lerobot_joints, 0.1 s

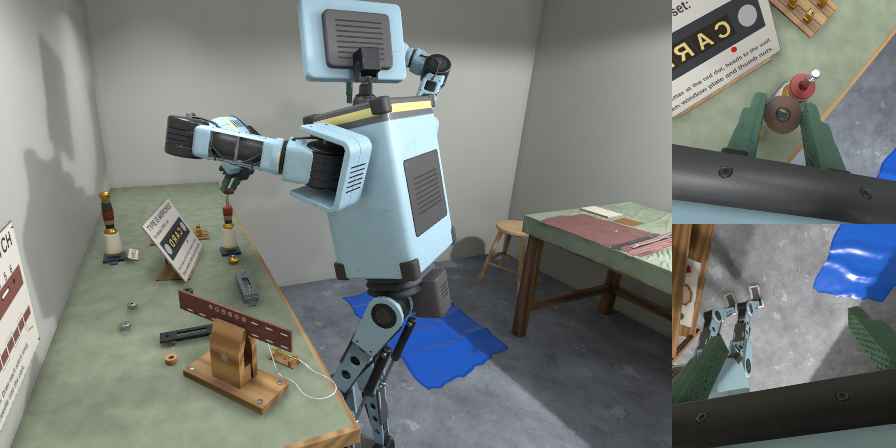R joints 20 131 20 96 135 -105 18, 326 -427 543, 0 0 -100, 0 -100 0, 110. L joints 117 31 -102 115 61 -75 -97, 518 93 262, 57 -5 -82, -10 -99 -1, 32. Torso joints 483. Base. Camera -532 1085 625, 50 -80 -33, -84 -54 2
{"right_j1.pos": 20.1, "right_j2.pos": 130.7, "right_j3.pos": 20.0, "right_j4.pos": 96.2, "right_j5.pos": 134.9, "right_j6.pos": -105.0, "right_j7.pos": 18.3, "right_grip.pos": 100, "left_j1.pos": 117.1, "left_j2.pos": 31.3, "left_j3.pos": -101.9, "left_j4.pos": 114.7, "left_j5.pos": 61.2, "left_j6.pos": -74.9, "left_j7.pos": -96.5, "left_grip.pos": 30, "t1.pos": 483.3, "forward.pos": 0.0, "left.pos": 0.0, "turn_left.pos": 0.0}

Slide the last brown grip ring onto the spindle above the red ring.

{"right_j1.pos": 20.1, "right_j2.pos": 130.7, "right_j3.pos": 20.1, "right_j4.pos": 96.3, "right_j5.pos": 134.9, "right_j6.pos": -105.0, "right_j7.pos": 18.4, "right_grip.pos": 100, "left_j1.pos": 117.2, "left_j2.pos": 27.2, "left_j3.pos": -100.7, "left_j4.pos": 111.0, "left_j5.pos": 62.5, "left_j6.pos": -75.6, "left_j7.pos": -96.7, "left_grip.pos": 18, "t1.pos": 483.0, "forward.pos": -0.2, "left.pos": 0.0, "turn_left.pos": 0.0}
